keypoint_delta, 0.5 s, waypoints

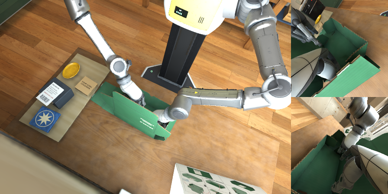R 18 881 418, -7 99 -16, 80 -3 -60, 58, tips 10 0 134, 16 102 135, 7 47 78, -11 44 69. L 153 938 320, 13 93 -35, 83 -30 -47, 0, tips 19 -44 122, 19 -59 123, 7 -48 68, -11 -47 60. Base. Camera 989, 8 88 46, 100 -9 0

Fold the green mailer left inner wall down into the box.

R467473509565513518549483489t500496500i500504500m500500502r500499503 L499505499508499499501502503t503472484i506527481m500500500r500500500 B500500500
